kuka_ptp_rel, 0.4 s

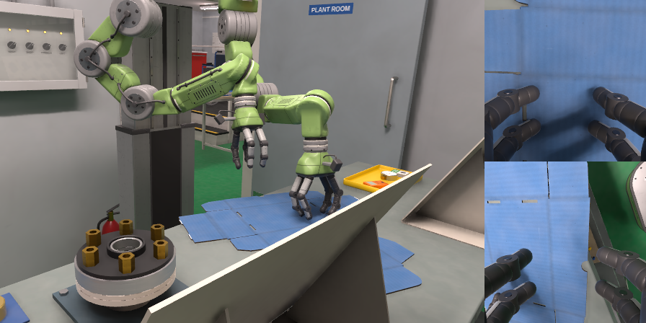R joints -35 -45 81 80 114 134 2, 398 -58 984, 29 -12 -95, -88 37 -31, 61, tips 18 -39 147, 18 38 147, -18 38 147, -18 -38 147. L joints -24 18 41 40 146 107 -123, 601 -29 901, 17 -7 -98, -39 -92 0, 50, tips 18 33 147, 18 -32 146, -18 -32 146, -18 31 146. Torso joints 770. Base. Camera 1057 -808 1269, -65 71 -27, 73 68 5

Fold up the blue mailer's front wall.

R: PTP_REL {A1 -5.82, A2 -5.20, A3 -4.64, A4 7.68, A5 -0.19, A6 -2.23, A7 6.82}
R: GRIP(48.5)
R: SET_thumb({thumb_x 0.0, thumb_y 1.5, thumb_z 0.6})
R: SET_index({index_x 0.0, index_y 0.2, index_z 0.8})
R: SET_middle({middle_x 0.0, middle_y 0.2, middle_z 0.8})
R: SET_ring({ring_x 0.0, ring_y -0.2, ring_z 0.8})
L: PTP_REL {A1 -0.27, A2 -6.09, A3 3.85, A4 4.05, A5 -1.31, A6 2.63, A7 -1.02}
L: GRIP(50.0)
L: SET_ring({ring_x 0.0, ring_y 1.3, ring_z 0.6})
